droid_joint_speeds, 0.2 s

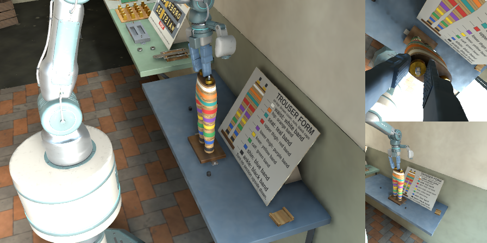R joints 2 11 102 -7 65 165, 520 -41 326, 4 -11 -99, 27 -95 12, 27. Torso joints 109. Base. Camera -8 -1138 1041, 29 74 -60, 92 -39 -4

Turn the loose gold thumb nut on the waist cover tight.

[0.01, -0.03, 0.03, 0.01, -0.02, 0.12, 0.61, 0.000, 0.000, 0.000, 0.00]
